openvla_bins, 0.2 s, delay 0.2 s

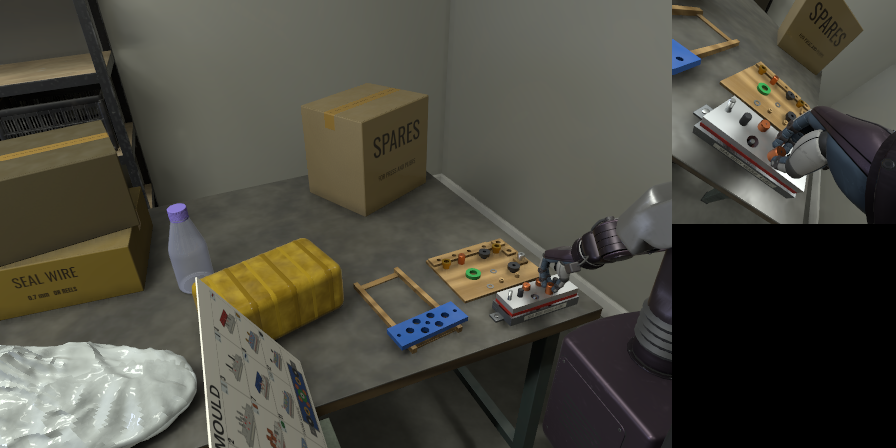R 461 130 1024, 2 84 55, -34 -51 79, 9, tips 11 28 104, 20 48 105, 5 50 105, -9 36 47, -18 35 43. Base. Camera 741, -7 -85 -52

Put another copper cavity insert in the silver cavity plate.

128 130 129 128 128 128 0 128 128 128 128 128 128 128 128 128 128 128 128 128 128 128 128 128 128
